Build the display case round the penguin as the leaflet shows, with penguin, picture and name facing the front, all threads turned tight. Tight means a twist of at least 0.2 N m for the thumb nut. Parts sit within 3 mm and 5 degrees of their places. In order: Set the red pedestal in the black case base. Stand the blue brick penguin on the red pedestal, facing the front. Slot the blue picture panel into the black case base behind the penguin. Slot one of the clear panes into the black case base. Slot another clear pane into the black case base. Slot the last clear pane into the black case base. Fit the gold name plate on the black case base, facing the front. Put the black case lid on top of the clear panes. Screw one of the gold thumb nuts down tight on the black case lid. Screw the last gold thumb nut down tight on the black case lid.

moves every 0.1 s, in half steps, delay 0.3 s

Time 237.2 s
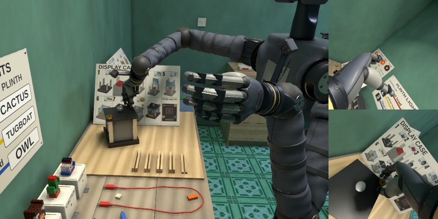C524 R463614526500600500444500583031t515524625i524570626m506570625r490541566l478539560e524548568 L511532355401486509506521597096t515512623i521394624m504394625r487393622l472396602e583623376

Re504492503
Le500500500
hold
hold
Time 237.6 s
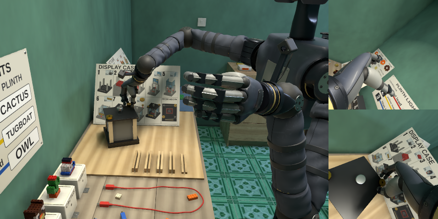C524 R463615526500600500435500576031t515524625i524570626m506570625r490541566l478539560e526547570 L511532355401486509506521597096t515512623i521394624m504394625r487393622l472396602e583623375

hold
hold
R502500499502502499500t500510500i500491500m500491500
R503502501t501504499i499498499m500499499
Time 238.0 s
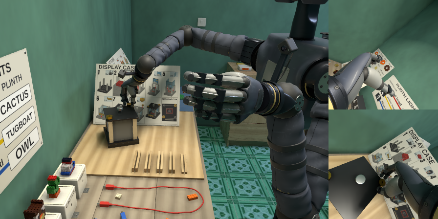C524 R463614526500600499435500576031t515524625i524570626m506570625r490541566l478539560e526546570 L511532355401486509506521597096t515512623i521394624m504394625r487393622l472396602e583623376

R503502501502502499500t501512497i499494498m500495498r500500499l501500498
Rt500500499i500495500m500495500r500499500l501500500
R501500502500502500500t500498500i500498501m500497501
R501500502500504500500t500503499i500502500m500501500
Rt501515496i499499498m500498498r500501498l500500498
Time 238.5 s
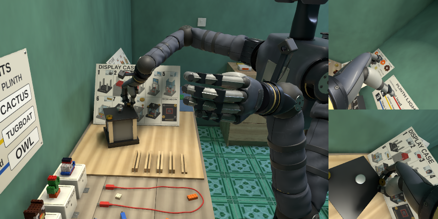C524 R463615526500600501436500577020t516530624i523564624m506566624r490541565l479539559e526546569 L511532355401486509506521597096t515512623i521394624m504394625r487393622l472396602e583623376

R502500499500504500500t502524492i499493497m500493496r500500497
R500498500500514500500t502523492i499490497m499490496l500500497
R498498501500526500500t502522492i498489497m499489496r500500497l500500497
R499498503500532500500r500500497
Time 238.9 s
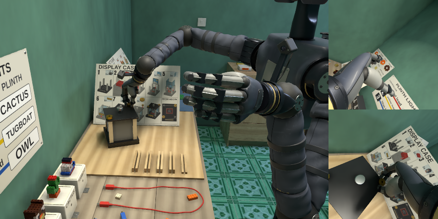C524 R463615526500600501438500578019t516531623i524564625m506565625r490540565l479539558e525546569 L511532355401486509506521597096t515512623i521394624m504394625r487393622l472396602e583623376

R499498503500532500500t503522492l501501498
R499500503500532500500r500500497l501501498
R501500502500532500500
R502498504500532500500t507523492r499501497l500500498
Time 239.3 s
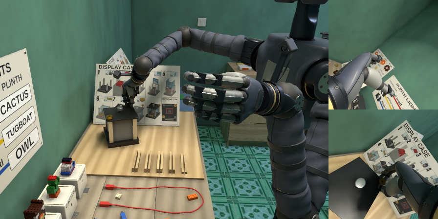C524 R463615525500600500453500588017t513532623i524563625m506564624r491540561l479540555e522547565 L510532355401486509506521597096t515512623i521394624m504394625r487393622l472396602e583623376

R504498503502532499500
R504500503502532499500t510523492l500500498
R503500501500532500500
R501498502500532500500t512523491i498490496r500501499l500501499
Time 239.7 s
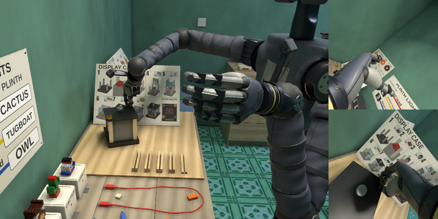C524 R463615525500600500474500597016t510532623i524562624m506564624r490540558l479540553e519549560 L510532355401486509506521597096t515512623i521394624m504394625r487393622l472396602e583623376

R499500503500530500500
R498500501500520500500
Rt514523492i498490497r500502499
hold
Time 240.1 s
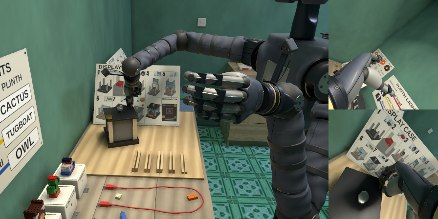C524 R463615526501600501497499600016t510532623i524563624m506563624r490541557l479541551e517550556 L511532355401486509506521597096t515512623i521394624m504394625r487393622l472396602e583623376

hold
Rt507512497i499494498m500496498
Rt499500500i500499500m500501500r500499500
Rt499498500i500501500m500502500
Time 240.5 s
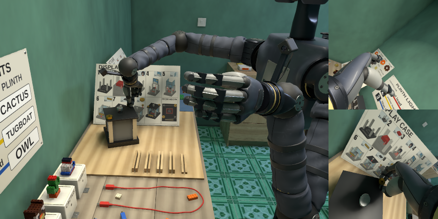C524 R464615526501600501503499600016t510533623i524563625m506563624r490543556l478541551e517551556 L511532355401486509506521597096t515512623i521394624m504394625r487393622l472396602e583623376

Rt500497500i500503500m500503500
Rt502497500i500504500m500504500
Rt502497500i500504500
Ri500501500
Rt500498500r500500501
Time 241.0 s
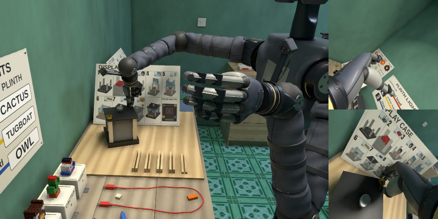C524 R463615526501600500503499600022t509529623i524566625m506566624r490542556l478541551e517551555 L511532355401486509506521597096t515512623i521394624m504394625r487393622l472396602e583623376

Rt502497500i499500500m500501500r500498503l501498503
Rt504497501i500502501m500501501r500499506l500498505
Rr500499504l500499504
Rt503499501l500500502
Rm501501500r500500502l500500502
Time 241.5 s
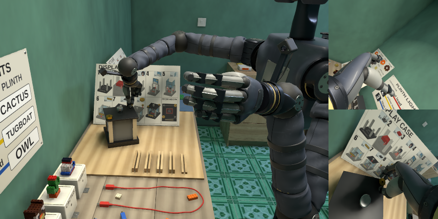C524 R463615526501600500503500600027t511526623i524567625m506569624r490541558l479540553e517551555 L511532355401486509506521597096t515512623i521394624m504394625r487393622l472396602e583623376

R501498502501494502500
R501498502499480503500t501499500r500500502
R503498501498462501500r500500502l501500502e516484530
R501498502500442500500r500500502
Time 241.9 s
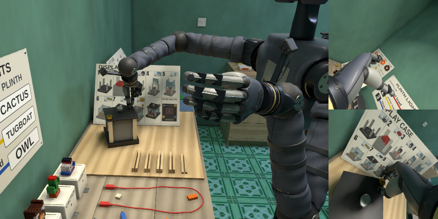C524 R463615526501600500503499600030t514524624i524569626m506570625r490540562l478540557e517550556 L511532355401486509506521597096t515512623i521394624m504394625r487393622l472396602e583623376

R500498500500430500500r500500502
R500500500500428500500l500500501
R501500502500430500500
R501500502500434500500e535494547
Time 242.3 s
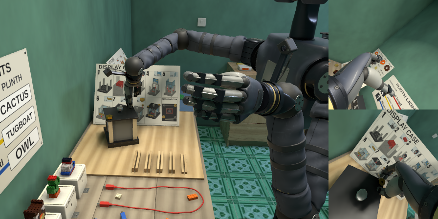C524 R463615526500600500470500595031t515523624i524569626m507570625r490540565l479539559e521548564 L511532355401486509506521597096t515512623i521394624m504394625r487393622l472396602e584622376

R502498499500448500500
R502498499498468501500
R500500500498484501500
hold
